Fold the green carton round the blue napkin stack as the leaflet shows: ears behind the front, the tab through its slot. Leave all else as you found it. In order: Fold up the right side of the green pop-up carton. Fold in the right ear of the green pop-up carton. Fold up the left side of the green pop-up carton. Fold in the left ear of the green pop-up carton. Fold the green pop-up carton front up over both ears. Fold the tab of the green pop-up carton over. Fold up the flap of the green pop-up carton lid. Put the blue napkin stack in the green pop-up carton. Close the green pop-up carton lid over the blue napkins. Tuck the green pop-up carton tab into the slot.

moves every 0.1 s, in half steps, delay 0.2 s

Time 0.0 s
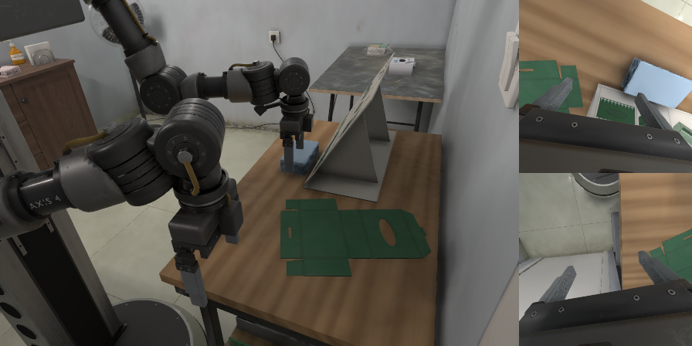C533 R477595336500600500530500595110e403560329 L515611442500600500531499595110e437562450

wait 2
L504498499501502497500
L511496495501506491500
L520494490504512486500
L527492485504518480500
L535488479505522475500
L541480469505528469500
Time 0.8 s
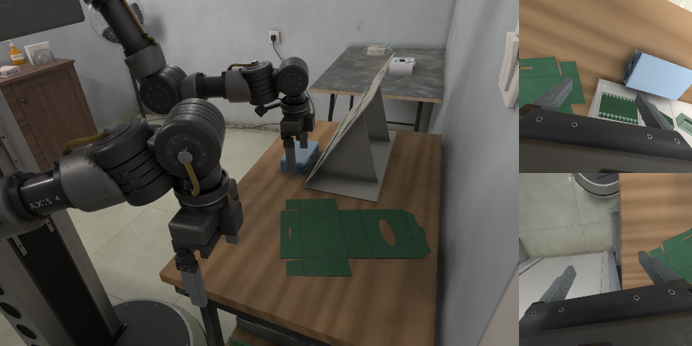C533 R477595336500600500530500595110e403560329 L518610441509600502538494592110e437562451

L548470458508536464500
L549460447509542462500
L548448437510548459500
L539438429512554459500
L528432420514560458500
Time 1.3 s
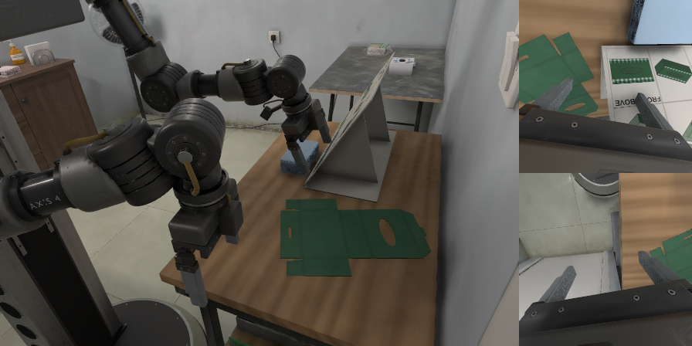C533 R477595336500600500530500595110e403560329 L529603431537593502558475577110e436562455

L513432412515564462500
L493436404518570463500e525482553
L467450401519576467500e529478560
L438466402520580471500e529472566
L410480406520584475500e528470565
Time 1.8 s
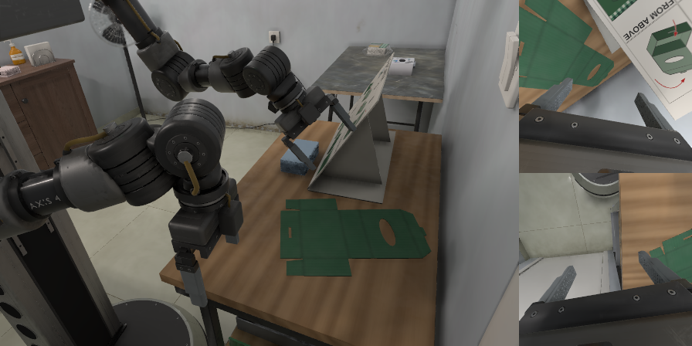C533 R477595336500600500530500595110e403560329 L531586406564575483576441525110e443558471

L384492410518586478500e530464562
L363496410514590483500e540460555
L356484406507590487500e557450537
L367462401499586490500e579442511
L388438401493578490500e593434484
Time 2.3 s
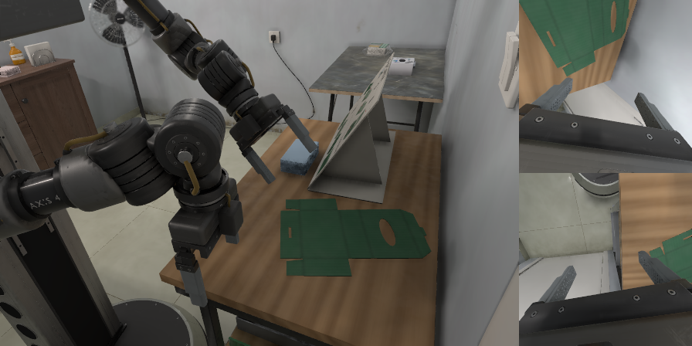C533 R477595336500600500530500595110e403560329 L501582382550568447558428462110e452548485

L413426410491566492500e597432468
L427420420494558494500e595426456
L432424435496554495500e590418451
L433432454500552494500e584412453
L438446475506550494500e578406455
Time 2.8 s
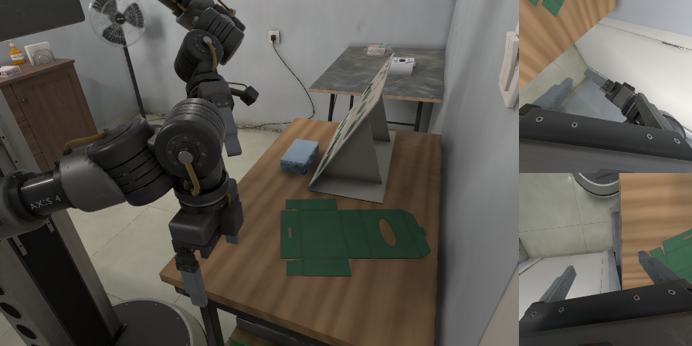C533 R477595336500600500530500595110e403560329 L480567362520563425526423442110e471535479

L443456492513548494500e572398457
L453468510519544494500e562394458
L462476524524538495500e553392461
L472482538527534494500e543392464
L485486546529530491500e536388468
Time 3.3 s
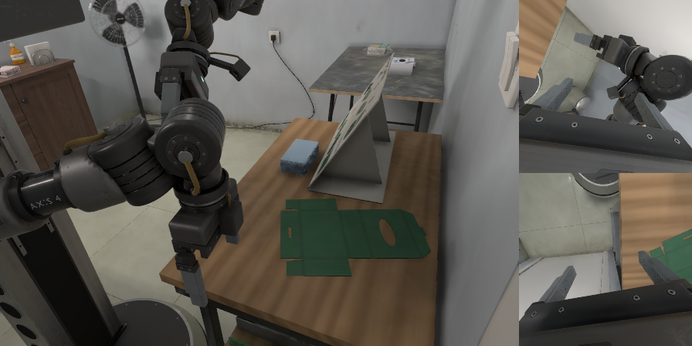C533 R477595336500600500530500595110e403560329 L464556360491572431493430429110e492506467

L494488556532526490500e530386470
L505490563535520491500e520394471
L514488567534514489500e514396477
L522486571534510489500e508400479
L526484571534508489500e503402482
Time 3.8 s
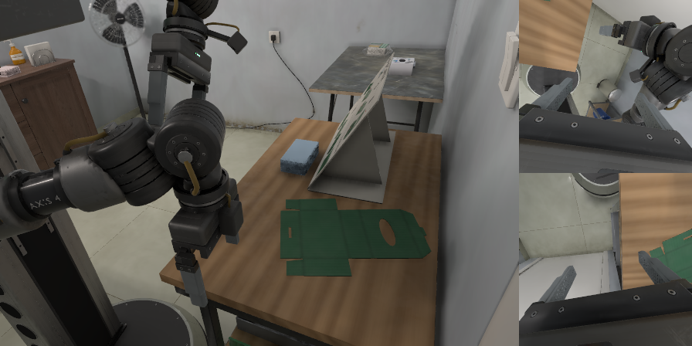C533 R477595336500600500530500595110e403560329 L463553374484587453475451417110e498484462

L528482571532504488500e497410484
L530480568530502489500e494420487
L530478562528500489500e490424486
L530476556526498490500e490432488
L526476551522498491500e489442491
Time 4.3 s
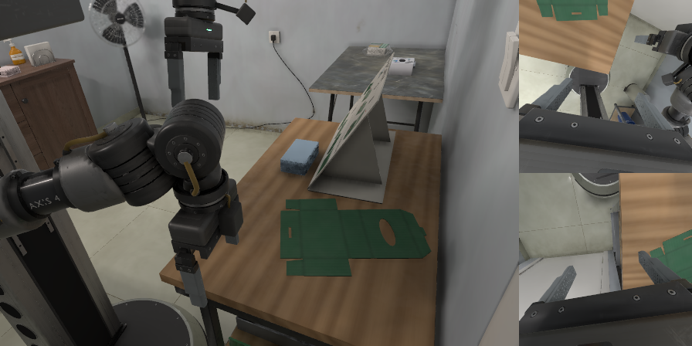C533 R477595336500600500530500595110e402560329 L469549392491597480467478408110e498462459

L522478545519496492500e487448493
L518482538517496493500
L515484529513498494500
L510488520509498495500
L505494511
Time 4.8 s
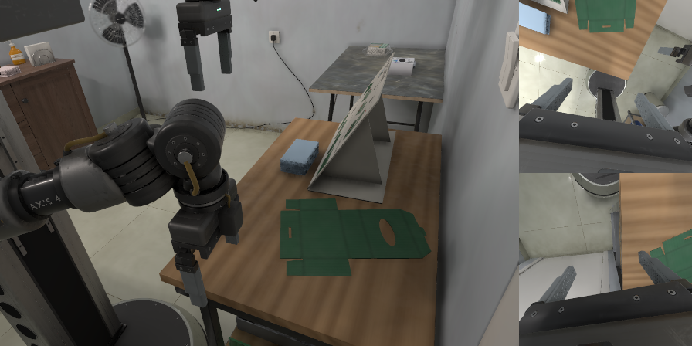C533 R477595336500600500530500595110e403560329 L475544404499600497469496405110e496447457

L504496505
L501498502502500499500
L500500500
hold
hold
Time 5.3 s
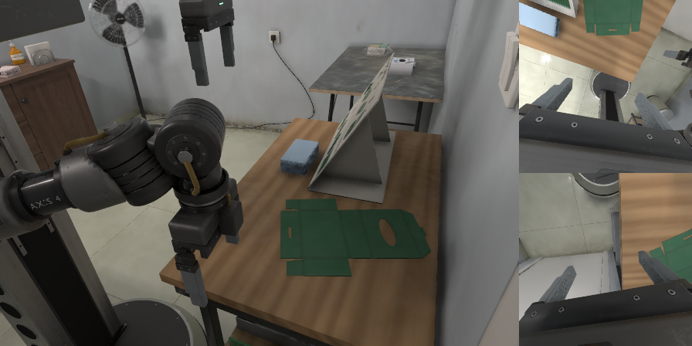C533 R477595336500600500530500595110e403560329 L476543406500600500470500405110e495445456

hold
R506498498499496498500
R515496493496490493500
R527494487491482486500
R538490482486472481500
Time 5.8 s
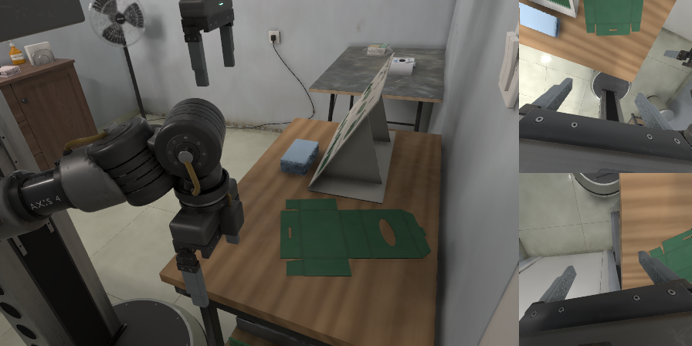C533 R479594336502600499527500596110e403560329 L476543406500600500470500405110e495445456

R550486478482460476500
R562480477478452471500
R571474480475442468500
R577466485470434465500
R580460494466424464500
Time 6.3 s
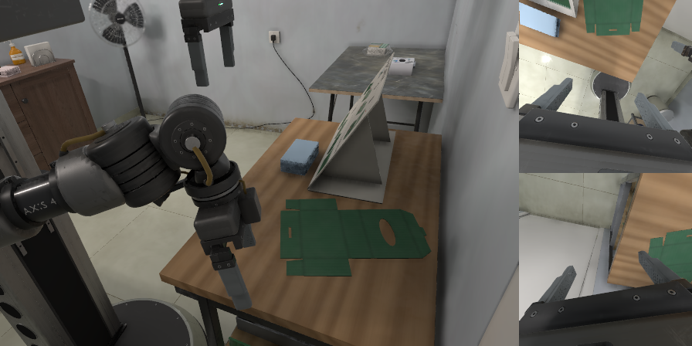C533 R491591331523597489497512599110e404559323 L476543406500600500470500405110e495445456

R580456507462416464500
R575454521457406463500e509480434
R563456535453398462500e507478433
R547458550451394463500e507474429
R531454568451390465500e517464426
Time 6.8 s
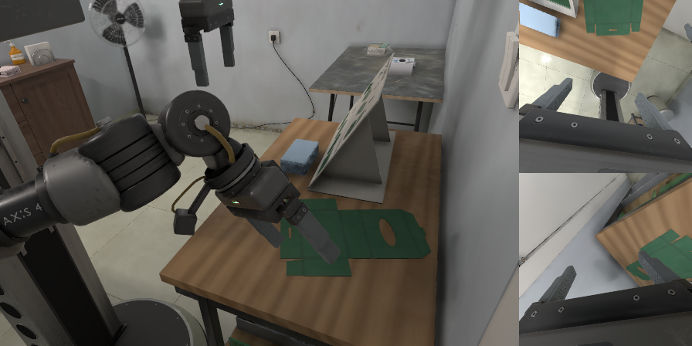C533 R510580333560579491443551564110e408555309 L476543406500600500470500405110e495445456

R518448585455388464500e531448423
R504440595460388466500e549430422
R484438591465394473500e563412426
R463442578470404484500e567400433
R445446565475414493500e566392442
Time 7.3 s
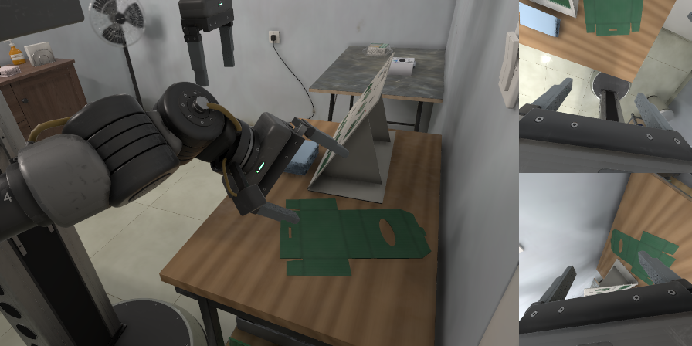C533 R515566354572560536450580467110e419539287 L476543406500600500470500405110e495445456

R432446557481430500500e564388455
R424442553485444505500e561384467
R418446546485456511500e558382478
R413458529481464514500e552380484
R409472509478470517500e542382487
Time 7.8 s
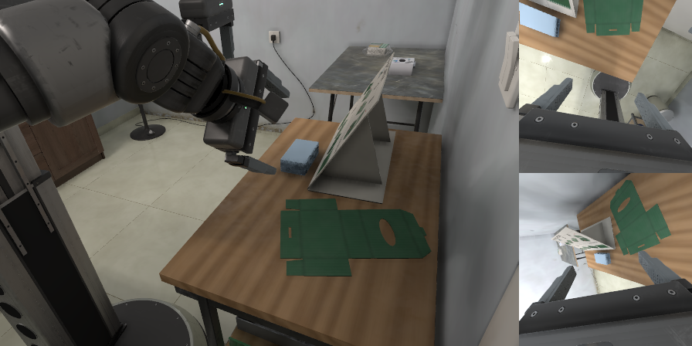C533 R498552369544568559481572433110e434511276 L476543406500600500470500405110e495445456

R409484484472476519500e534378489
R413492464471482522500e525384494
R416496446469486522500e518382497
R421498432467492523500e510390497
R428496422465498521500e504396499
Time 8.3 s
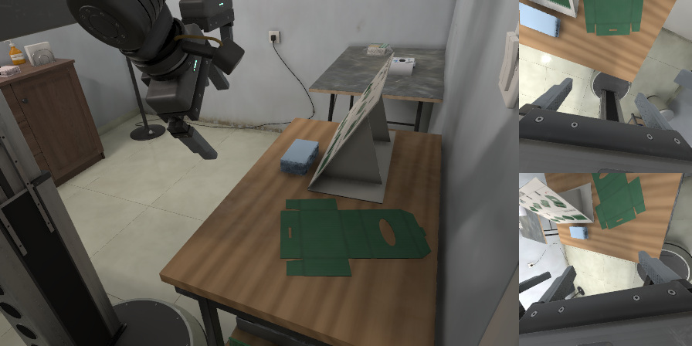C533 R476548364521585548486551415110e442482273 L476543406500600500470500405110e495445456

R434494416464502519500e499400504
R442494413467504516500e493410504
R447492416469506516500e490424501
R455484422471508513500e491430505
R459486429474508510500e490438507
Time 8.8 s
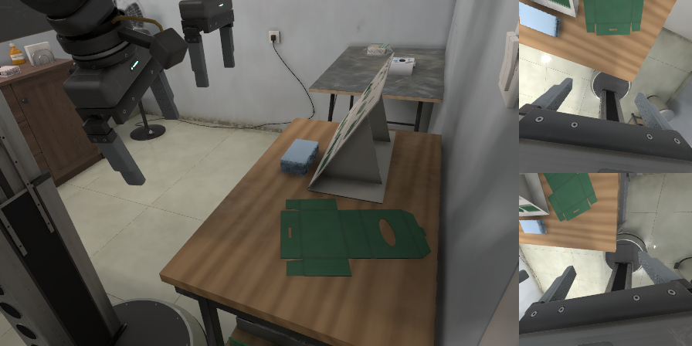C533 R460547342507598521479522405110e440458272 L476543406500600500470500405110e495445456

R464486438478508509500e489446505
R472488450481508508500e491456505
R477490461485508507500e493468504
R485492473490506503500e495480504
R493494485e496490501
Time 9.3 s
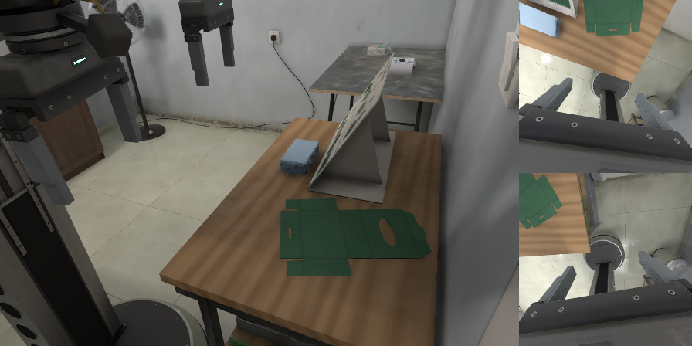C533 R452544328501600503471503404110e438447273 L476543406500600500470500405110e495445456

R496498495498500501500e499494503
hold
R501500502
hold
hold
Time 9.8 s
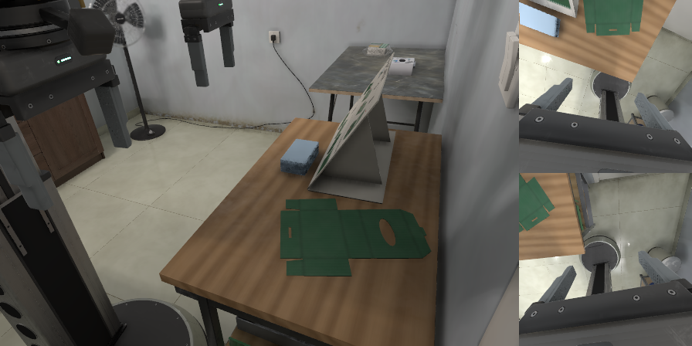C533 R451543325500600500470500405110e437444274 L476543406500600500470500405110e495445456

hold
R500502500
R500508500 L500506500
R500516500e500518500 L500518500e498512501
R500528500e497530499 L500530500e498526501
R500538500e497540499 L500538500e499538503
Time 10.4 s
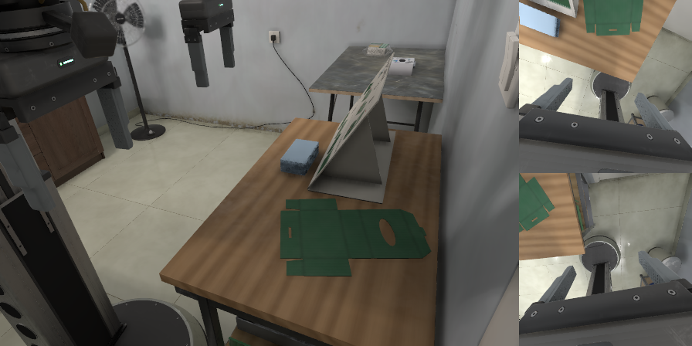C533 R451545325500600500470500405110e437446274 L476544406500600500470500405110e495446456

R500546500e500546500 L500546500e501546502
R500556500e504554501 L500556500e502554499
R500558500e504556501 L500558500e504556499
R500550500e502550499 L500550500e502550499
R500544500e500544500 L500544500e501544502
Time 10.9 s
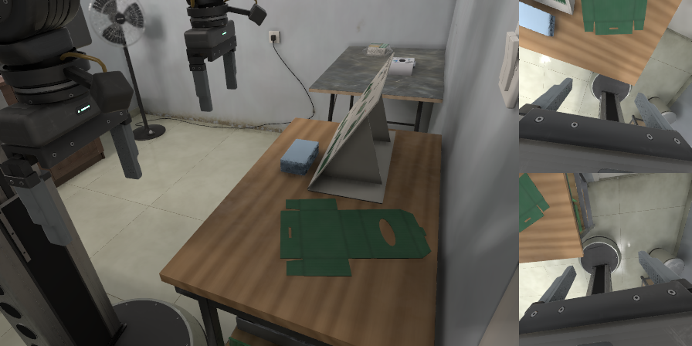C533 R451556325500600500470500405110e437456274 L476556406500600500470500405110e495456456

R498544501e500544500 L498542501e499542503
R498548501e500548500 L498548501e501546502
R500548500e500550500 L500548500e501548502
R500548500e500548500 L500548500e501548502
R500546500e500546500 L500546500e501546502
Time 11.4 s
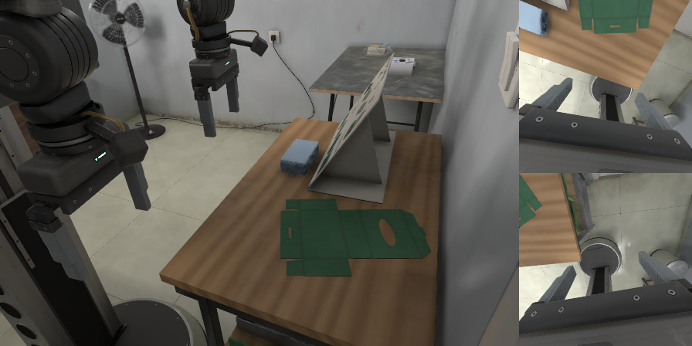C533 R451568325500600500470500405110e438468274 L476568406500600500470500405110e495468456

R500544500e500544500 L500546500e501544502
R500542500e500544500 L500544500e501542502
R500546500e500546500 L500546500e500544500
R500546500e500546500 L500546500e501546502
R500546500e500546500 L500544500e501546502
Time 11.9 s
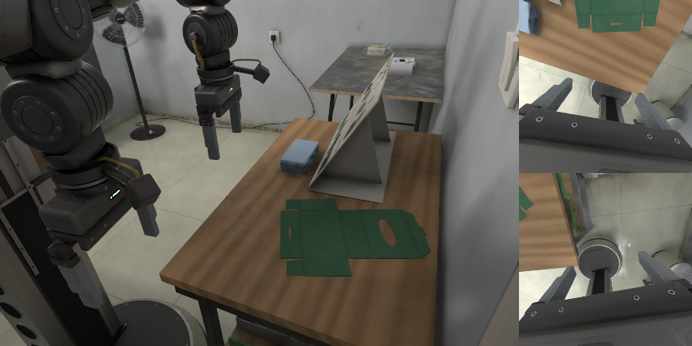C533 R451581325500600500470500405110e438482274 L476581406500600500470500405110e495482456

R500542500e500544500 L500542500e501542502
R498542501e500542500 L498542501e501542502
R498540501e498540501 L498540501e499540503
R500534500e496536499 L500534500e497534503
R500524500e496526499 L500524500e497524503
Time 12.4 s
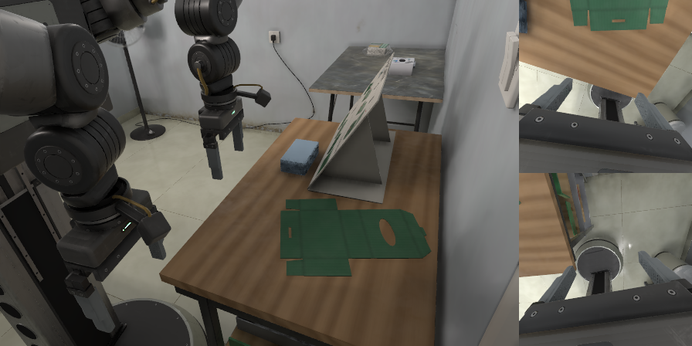C533 R451593325500600500470500405110e438494274 L476592406500600500470500405110e495494456

hold
L500502500
hold
hold
hold
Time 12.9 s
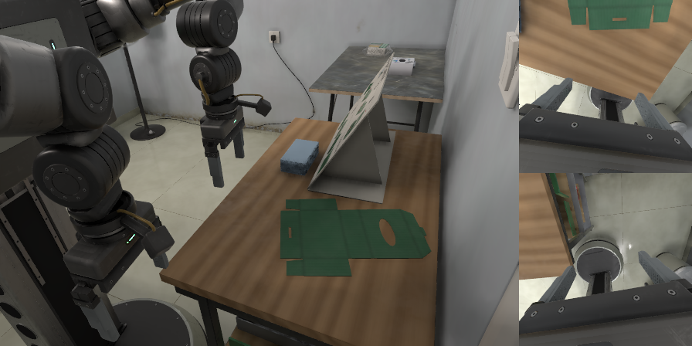C533 R451595325500600500470500405110e437497274 L476595406500600500470500405110e495497456

R500502500 B500500502
B499500513
B498500531
R501500504 L499500504 B497500548
B497500558
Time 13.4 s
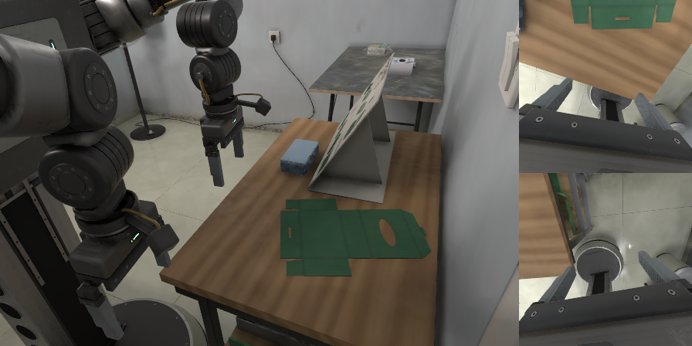C533 R453596328500600500474500403110e442497277 L475595410500600500474501404110e492497461

B497500559
B497500552
B498500539
B499500522
hold
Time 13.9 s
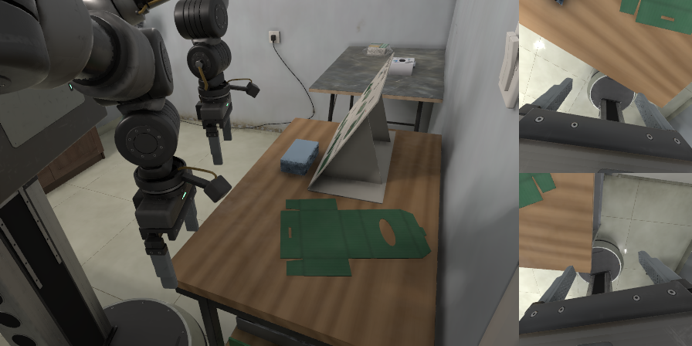C533 R463596348500600500493500400110e462497294 L469595432500600500493500400110e475497485

R500500496
hold
L500500498
hold
hold
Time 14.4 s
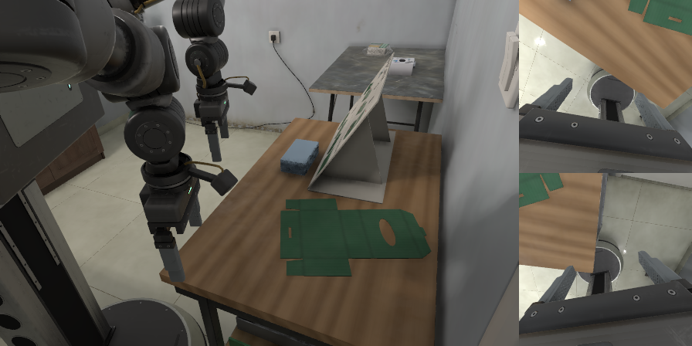C533 R464596348500600500494500400110e463497295 L468595433500600500494500400110e474497486

hold
R524508537500500494460 L520508463504500494460
R548514572499500488460 L544516428507502488460
R566522585499500486460 L564524419509502486460
R576524574499500486460 L575528432509502486460
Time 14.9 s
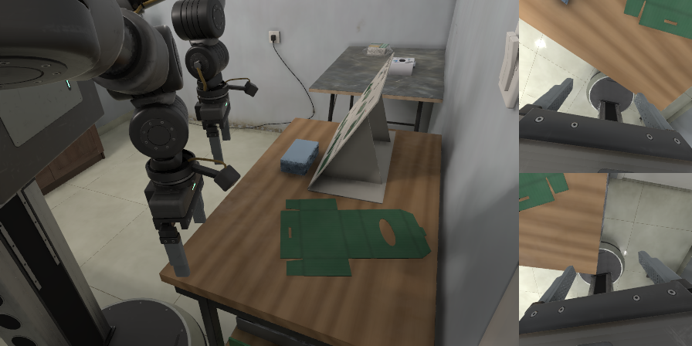C533 R468597355504600500494500400102e466498302 L473597426504600503494503400093e477498476

R587528558499500486460e521522565 L584532450509502486460
R596532539499500484460 L592534467509502484460
R603536521499500484460 L599536481509502484460e505526448
R604538507499500484460 L602536491509502484460e504526454
R606538497499500484470 L604536495509502484500e504532456
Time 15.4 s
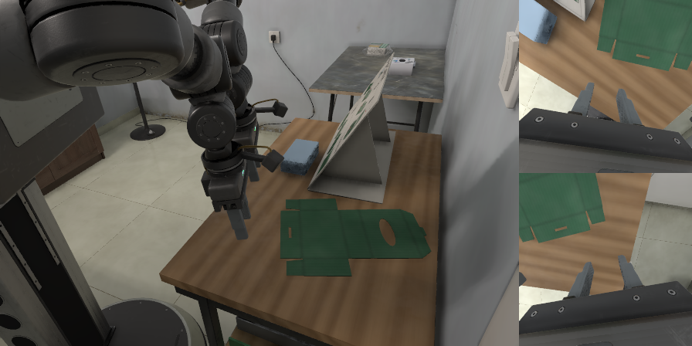C533 R490605369516599499494500400030e472505318 L495605415517598511493513401026e480504457

R606536493499500484500 L602536499509502484500e502534458
R606536493499500484500 L602534499509502484500e502544458
R606536493499500484500 L602534499509502484500e502558464
R606536491499500484500 L600534499509502484500e500564464
R604538493499500486500 L600536501507502486500e498572464
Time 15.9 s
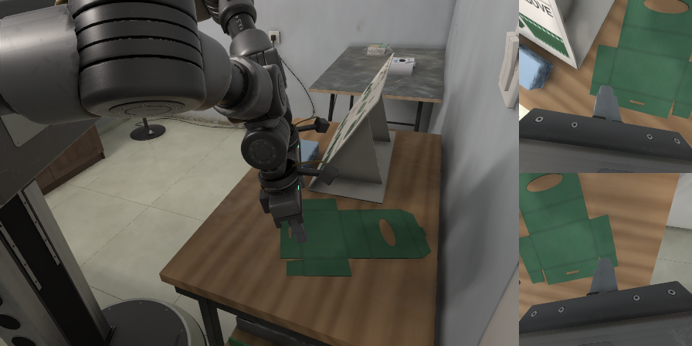C533 R517614368528596498494500400000e474515324 L521614414529594519494522403000e480515446

R604536491e504562536 L600536501e494582460
R598536491e502568548 L594536503502500496500e485580449
R566526493 L564526503e486558455
hold
R504498498
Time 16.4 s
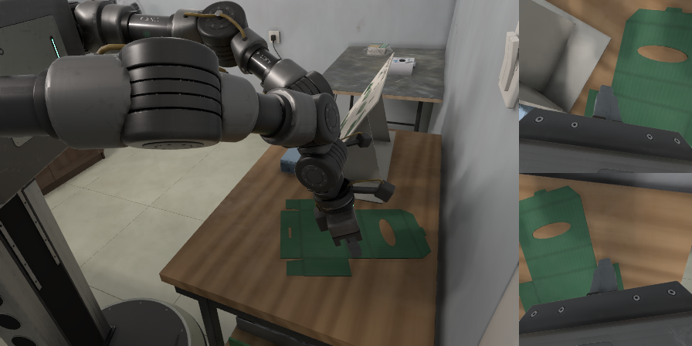C533 R541623367533594498494500400000e475529335 L544623414534591523495526404000e478533434

hold
hold
hold
hold
R500500500 L502500500
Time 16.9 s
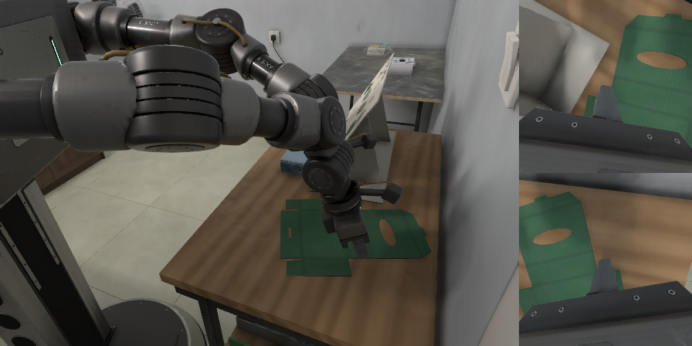C533 R542623367534594498494500400000e475529335 L544623414535591522495526404000e478534434

hold
R500500500
L500500502
hold
hold
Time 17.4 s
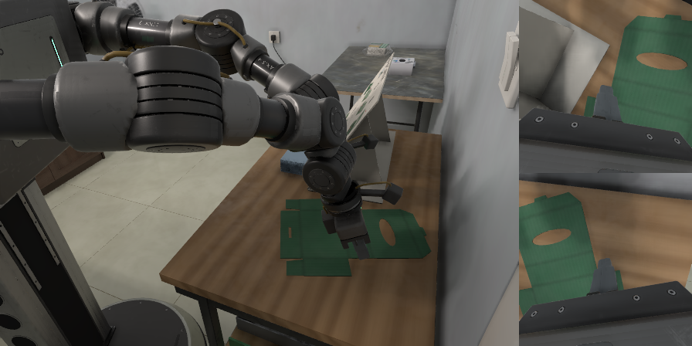C533 R542623367534594498494500400000e475529335 L545623414535591522495526404000e478534434

R498522504 L496520508
R496542508 L495538514e501532514
R496538508500498500500 L497534512
L500514506
hold
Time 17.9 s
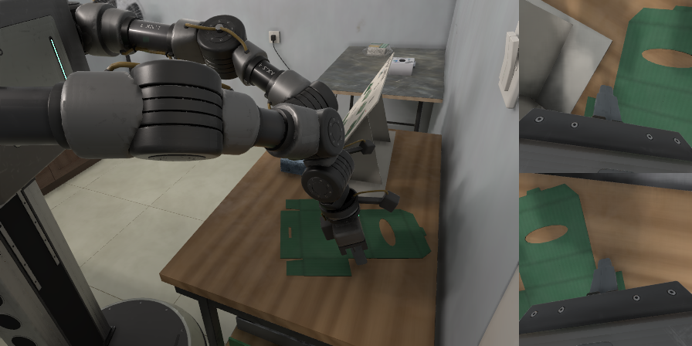C533 R541629368534594498495500400000e474534337 L544629416535591522495526404000e478538436

hold
hold
hold
hold
hold
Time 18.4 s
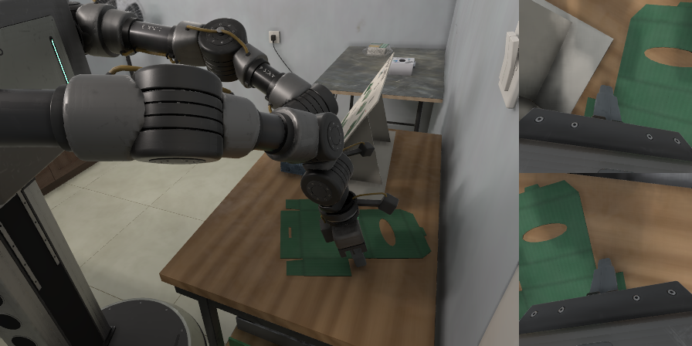C533 R541629368534594498495500400000e474534337 L544629416535591522495526404000e478538436

R498498500
hold
hold
hold
R500502500 L500502500
R500506500 L500506500
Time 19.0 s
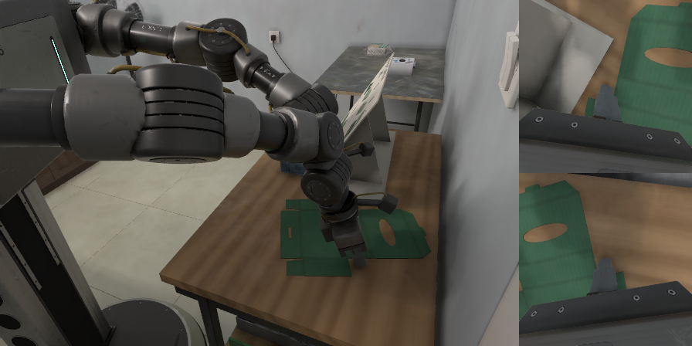C533 R541629368534594498495500400000e474534337 L544629416535591522495526404000e478538436

R500510500 L500510500
R500512500 L500512500e496518502
R500512502 L500512500
R500500500 L500500500
hold
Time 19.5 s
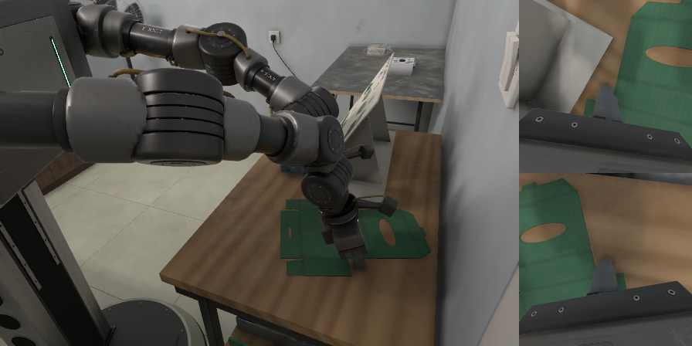C533 R541631368534594498495500400000e474535337 L544630416536591522495526404000e477541436

L500500500
hold
hold
hold
R494504508 L494502496
R489506513 L488504493e502494498
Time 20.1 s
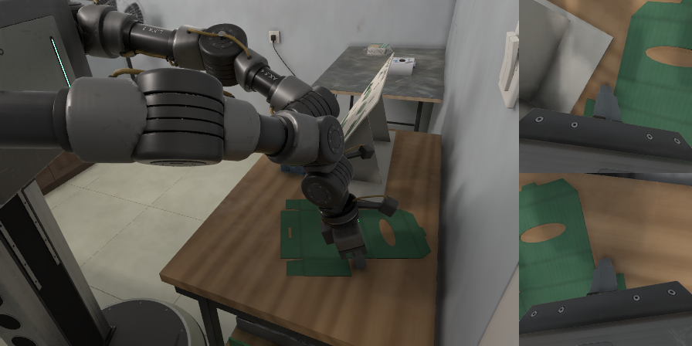C533 R541631368534594498495500400000e474535337 L544630416535591522495526404000e478541436

R485508517502500500500 L486504491
R481508517 L483504489
R471508512502502502500e501508482 L475504489
R456508506502504506500e500508470 L468504492498504504500
R444508499503506510500 L458506492496506508500
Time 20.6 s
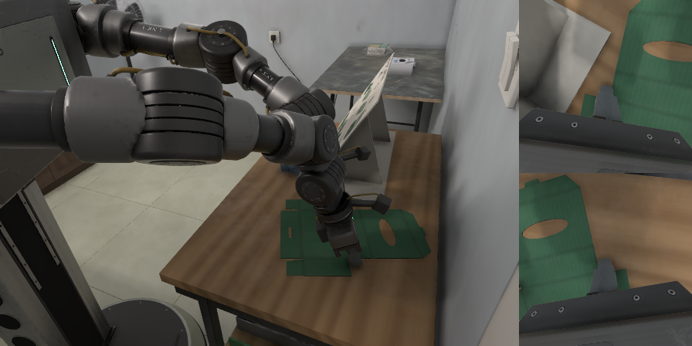C533 R539631370536593498494500400000e474535336 L541630415536590523495526404000e478539437

R434508497503508514500 L449506491495508512500
R424508496501510514500 L443506489491510514500
R418508494503512516500 L437506487489510519500
R410510495503512518500 L431508487487510521500
R410510495503514518500 L431508487487512521500
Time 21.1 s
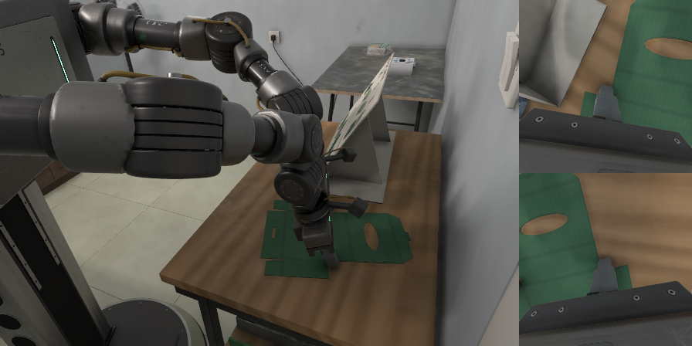C533 R526631369529596496487500401000e475534329 L531631413531593517488521403000e480536444

R408510497503514518500 L431506487491512520500
R408510499505514518500 L429508490495514520500
R400508501505514516500e497504472 L427508490499514516500
R402510501505514514500e497498480 L427508490501514512500
R406508501503512510500e497502484 L431508491500512508500
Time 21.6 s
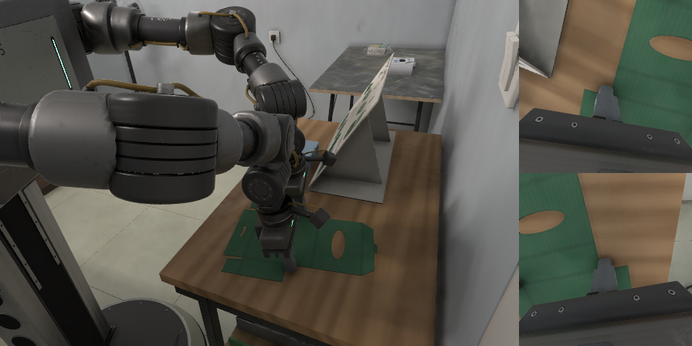C533 R502631368515599497473501404000e474534319 L513631411517598507474512404000e482534455

R416508500500512506500e497508486 L436508495500512506500
R424508502500512504500e500508496 L442506497500512504500
R428508502500510504500e500510500 L450506497500510502500e500498504
R436508501500508506500 L456506498500508502500e500500502
R450508501500506504500 L466506498500508500500
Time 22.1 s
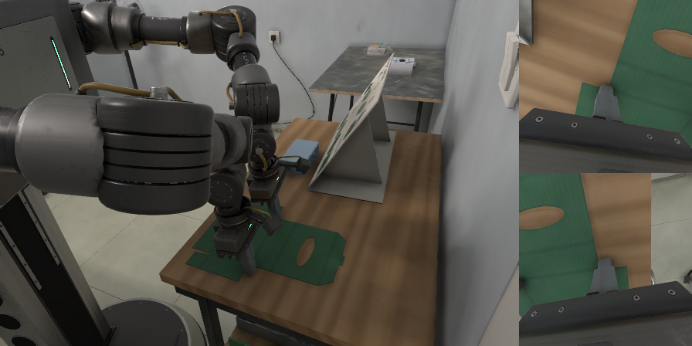C533 R484631368512599497464501407000e474534317 L499631409514599506465511407000e482534457

R470508500 L480506499
R484508501
L496506500
hold
hold
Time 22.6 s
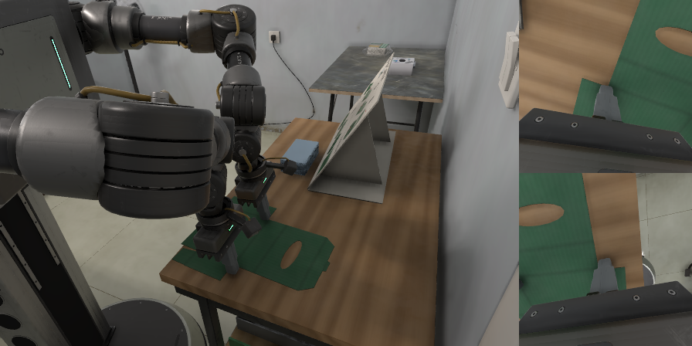C533 R477631368511599496461501408000e473535317 L494631408514599505461511408000e482534457

hold
R494500500 L498498500
R494494500500502502500 L500490500502500500500
R504492496500506500500 L516490499508504498500
R512492491500510500500 L532492496516510493500
R513496489500514500500 L542496496520514491500e495478442
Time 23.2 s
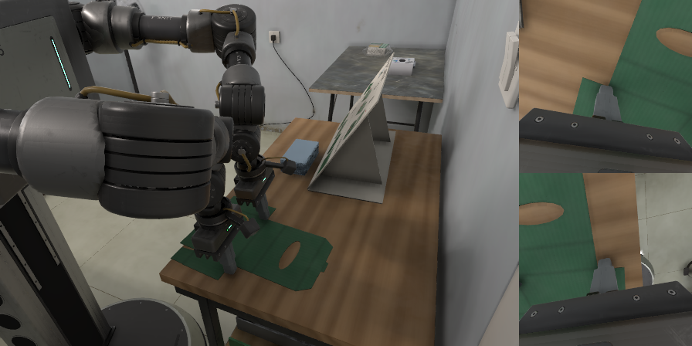C533 R476631368510599496460500408000e473534317 L494630409514599506461512409000e482533456

R511500489500514500500e502486500 L540496496517514489500e493474436
R508506494e502486506 L524502497512508493500e494480460
R502510500e503490510 L506510500
R500508508 L496510500
R497510512 L490510499
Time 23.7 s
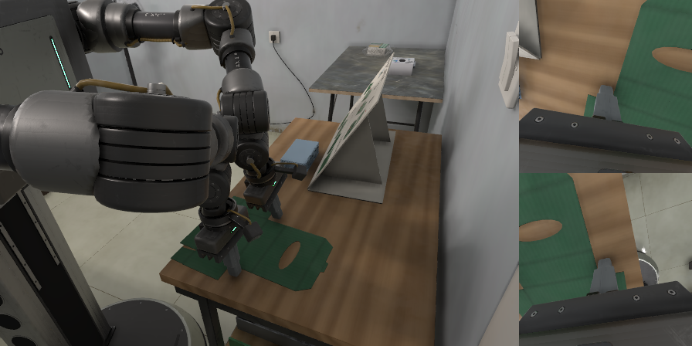C533 R478631366509599495452500412000e474531317 L502630408521596518454526415000e481529444

R495508514 L488506497
R493508518 L484504497498500500500
R487508515502498502500 L482504497492500504500
R482508509502494502500 L482506501484498509500
R480508505502490502500 L482506501481496513500
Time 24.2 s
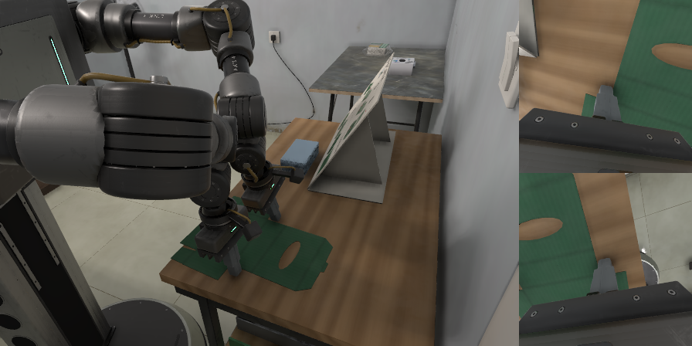C533 R478631367510599494452500412000e474531319 L500631407522596518454526415000e481530444

R482508501502490502500 L478506501481494513500
R484508501 L476506503488494509500
L474504503496494504500
L480504503500496502500
hold
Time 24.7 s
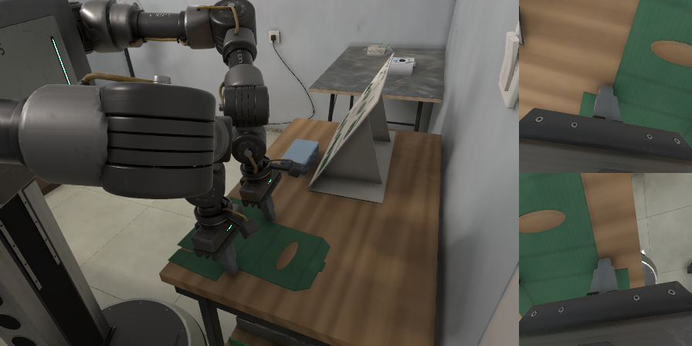C533 R476631368511599496457501410000e474532319 L496631408515599505457511411000e482531455

L494504498
hold
hold
R498498496500498502500 L500494498
R493488490498498504500 L500484496498500504500
R467480482495500510500 L483480489491500510500
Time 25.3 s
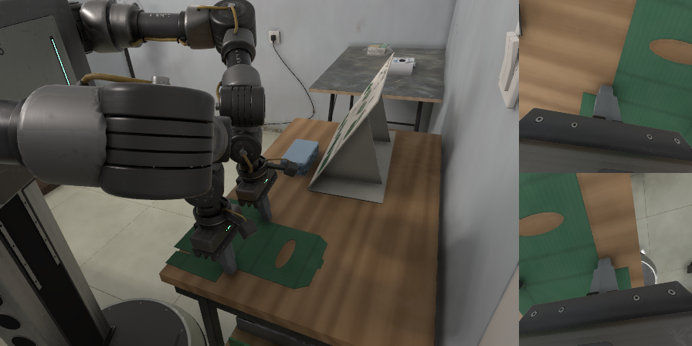C533 R475631367510599496457501410000e474532318 L494631408515599505458511410000e482531455

R431482478491502518500 L459486486481500519500
R411494481487502523500e505482528 L443496489475500523500
R411508489487502521500e506486544 L442500493473502523500
R444514495491502514500e504498534 L440506495473502523500
R480514501e501510516 L446508497477502521500
